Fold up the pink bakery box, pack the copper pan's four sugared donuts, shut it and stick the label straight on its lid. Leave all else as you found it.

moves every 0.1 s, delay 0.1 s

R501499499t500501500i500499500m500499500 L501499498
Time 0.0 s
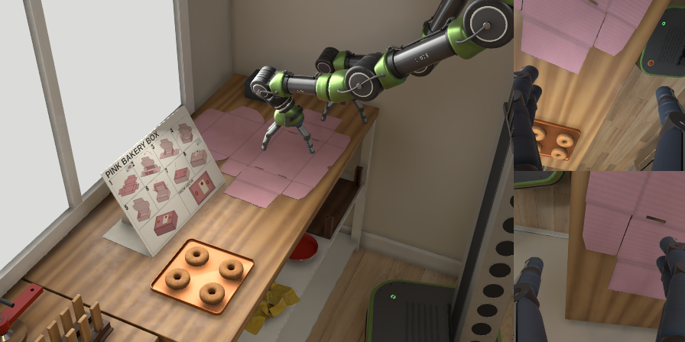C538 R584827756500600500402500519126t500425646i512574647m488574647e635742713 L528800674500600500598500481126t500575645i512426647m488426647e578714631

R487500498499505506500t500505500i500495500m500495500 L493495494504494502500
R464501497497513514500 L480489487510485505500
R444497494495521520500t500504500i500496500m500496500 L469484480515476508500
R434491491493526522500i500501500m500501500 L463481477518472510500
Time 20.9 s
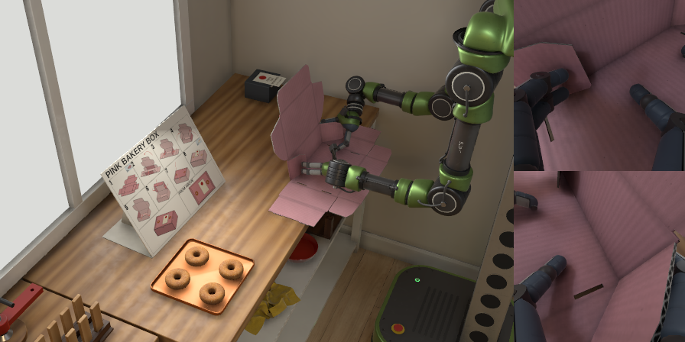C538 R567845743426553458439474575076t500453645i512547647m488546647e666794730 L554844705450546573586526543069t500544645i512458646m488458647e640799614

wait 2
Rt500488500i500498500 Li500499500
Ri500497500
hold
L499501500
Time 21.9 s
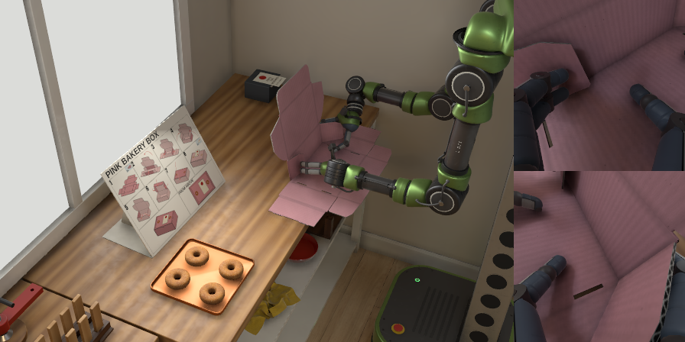C538 R567845744426553459439474575076t500453645i512546647m488546647e666794730 L553844706449545573586526543069t500544645i512458646m488458647e639799615

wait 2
R503513498506501503500t500488501i500497500 L515499490t500508500i500489500m500492500
R503513498508501505500 L531497478t500504500i500492500m500496500
R503512497509502506500 L544493467502496496500t500511500i500484500m500489500
R503512497509502507500 L549487460505492492500t500504500i500492500m500496500
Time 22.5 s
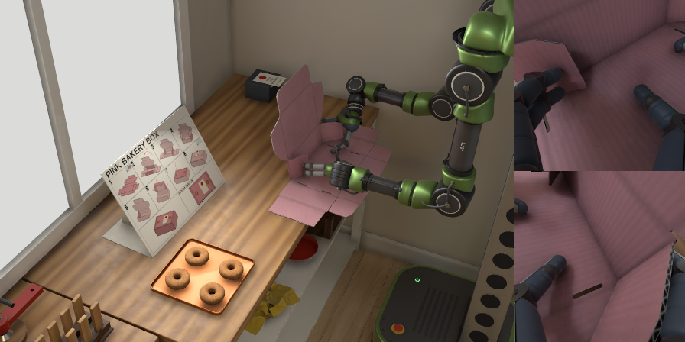C538 R567844744425552459440472575077t500452646i512546647m488546647e666795730 L559844702449546573586526544080t500549645i512450647m488453647e643799612

R503513497509502507500t500498500m500498500 L550483457507488487500t500511500i500490500m500489500
R503512497509501508500t500504499i500495500m500496500 L550481455509485486500t500505500i500499500m500495500
R502512497510501508500t500507499i500493500m500494500 L552487456508486492500t500510500i500495500m500490500
R501511499510502508500t500503500i500494500m500496500 L554496458506489501500m500493500
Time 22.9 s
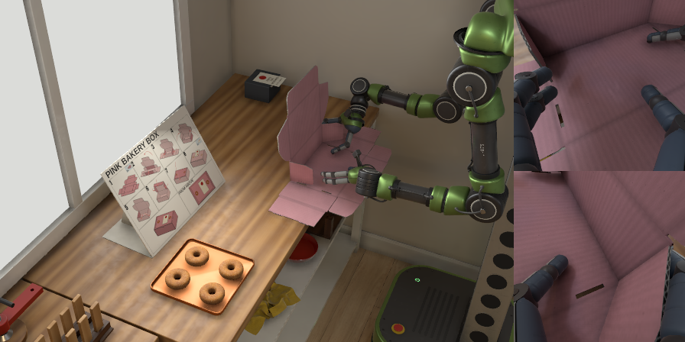C538 R568844743421548461442465574072t500456645i512547646m488544647e669796728 L575838688446547570582511556099t500558646i512441647m488444647e663795602

Rt500500501i500496500m500500499 L553508462503493513500
Rt500497501m500502500 L549518468500497522500
Ri500498501m500503500 L537528480496499527500
Rt500496500 L522534491493500528500
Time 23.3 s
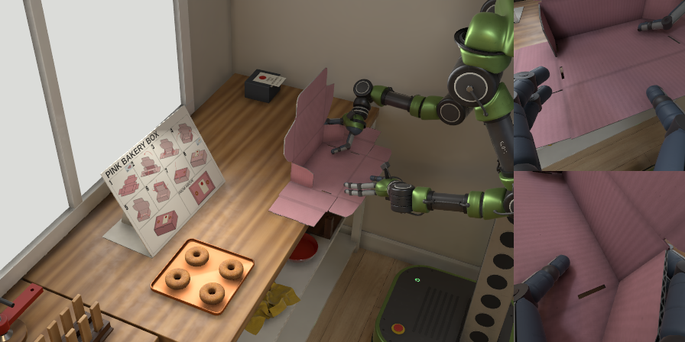C538 R569844742419545463444460573070t500457645i512546646m488543647e672796726 L592840675435536567575520563109t500564646i512437647m488438647e684785592

Ri500498500m500502500 L500527503493499521500
Ri500498500 L482513511496498512500
Rt500496501 L474489514500497500500
Rt500495501m500501500 L475470514502496490500
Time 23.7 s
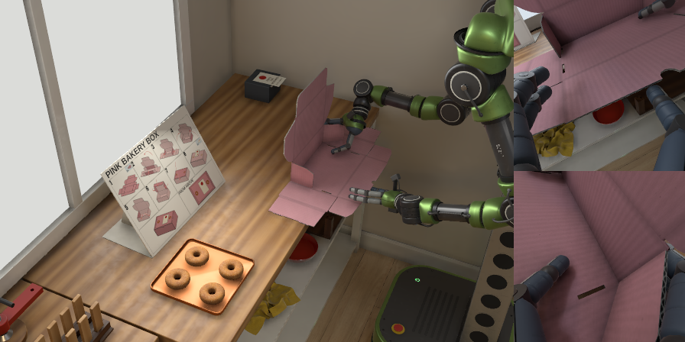C538 R569844742419545463445460573072t500457644i512547646m488544647e672796726 L592847676427524564568539562109t500564646i512437647m488438647e680783583

L472459515500497482500
Ri500498500m500501500 L466459518497499477500
L457467521493500475500
L452477524490499475500t500498501
